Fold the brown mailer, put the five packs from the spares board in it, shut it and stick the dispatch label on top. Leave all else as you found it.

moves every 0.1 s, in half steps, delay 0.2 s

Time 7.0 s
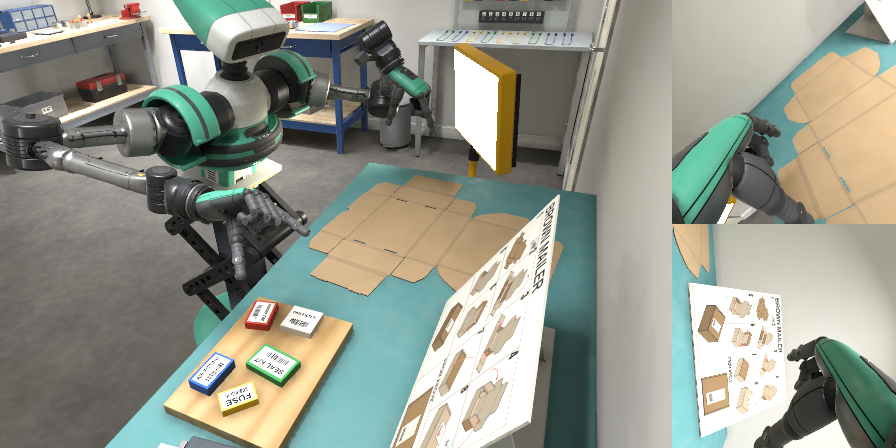C532 R476595400549541423585458532072t515488623i515606624m506544574r490540566l479539560e353577458 L540599529500600501415499553071t515512623i515395624m506457574r490460566l479461559e530606605

R563484464517532501500
R558522466536528513500
R561546493545518523500
R562564522551504533500
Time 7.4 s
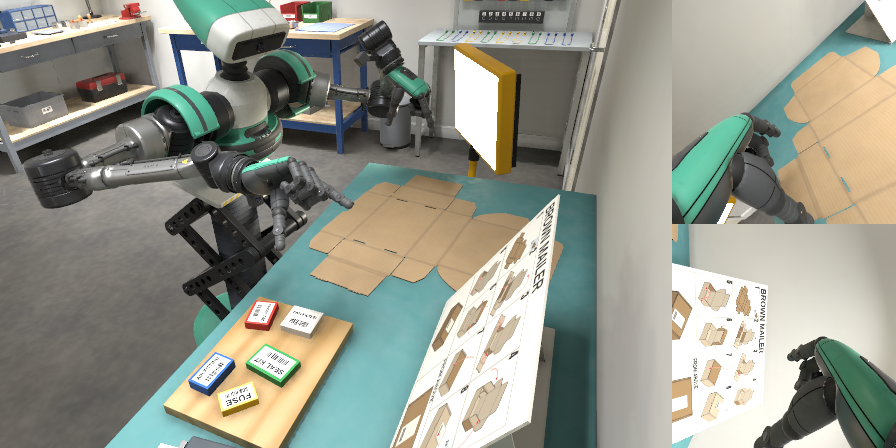C532 R492592396533550420591460512072t515488623i515606624m506544574r490540566l479539560e369591446 L540599528500600501415499553071t515512623i515395624m506457574r490460566l479461559e530606605

R562574548556492537500
R558574572557478539500e593534485
R554566594555468539500e593532491
R547552609552458535500e588526498
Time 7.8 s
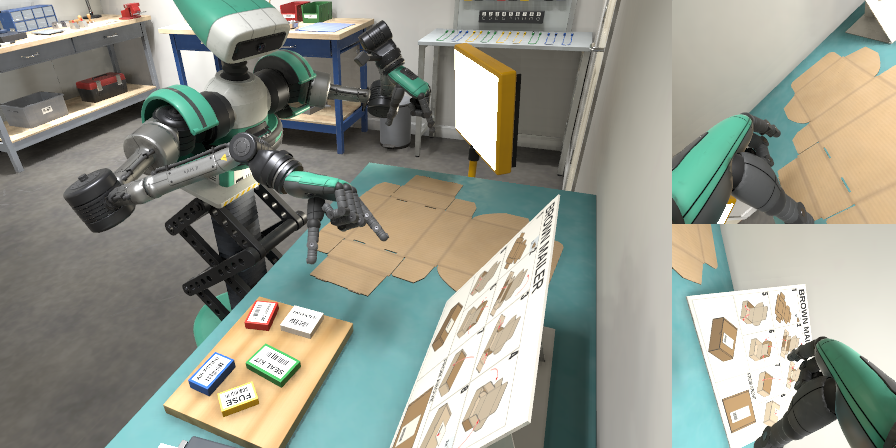C532 R502606406522579442597479507072t515488623i515606624m506544574r490540566l479539560e389599441 L540599529500600501415499553071t515512623i515395624m506457574r490460566l479461559e530606605

R540532617548452531500e584518503
R530518619542450524500e576514506
R521506615537450520500
R513498603532452516500
